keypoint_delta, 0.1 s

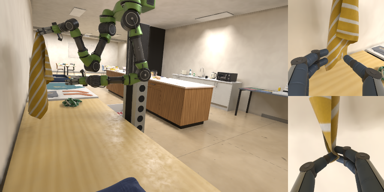R -752 -148 1179, -84 34 -43, 45 -1 -89, 0, tips 0 -6 142, 12 5 145, -12 5 144. L -547 182 1172, -99 14 0, 0 0 100, 34, tips 0 26 146, 12 -25 147, -12 -26 146. Base. Camera 1309, 2 21 98, 100 -7 0

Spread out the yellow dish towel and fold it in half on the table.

R500500500t500519489i500484492m500485492 L492498476505498517496498526t500500500i500500500m500500500 B500500500
